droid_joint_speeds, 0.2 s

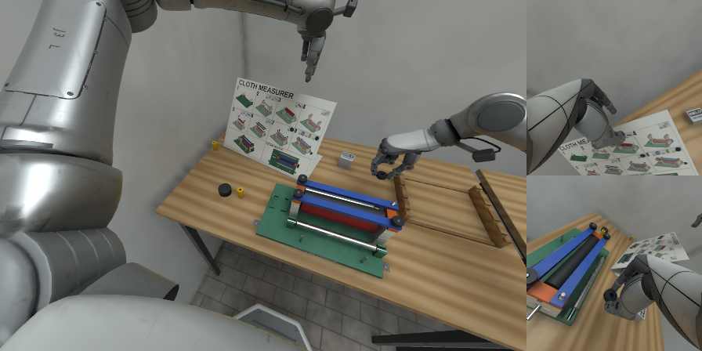R joints 65 64 -51 112 107 -66 -30, 597 -171 156, 1 0 -100, 5 100 0, 10, tips 16 33 134, 17 70 135, 7 48 68, -11 46 60. L joints 115 50 -99 90 86 -63 69, 765 107 342, 0 0 -100, -100 -1 0, 24, tips 14 -23 134, 16 -79 136, 7 -47 80, -11 -43 71. Torso joints 695. Base. Camera 131 27 543, 63 24 -73, 35 -94 0

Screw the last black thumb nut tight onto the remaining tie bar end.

[-0.09, 0.40, 0.23, 0.45, 0.53, -0.22, -0.48, 0.99, 0.000, 0.000, 0.000, 0.000, 0.000, 0.000, 0.000, 0.000, 0.000, 0.000, 0.000, 0.000, 0.01, 0.00, 0.01, -0.02, 0.02, -0.01, -0.02, 0.77, 0.000, 0.000, 0.000, 0.000, 0.000, 0.000, 0.000, 0.000, 0.000, 0.000, 0.000, 0.000, -0.009, 0.000, 0.000, 0.00]
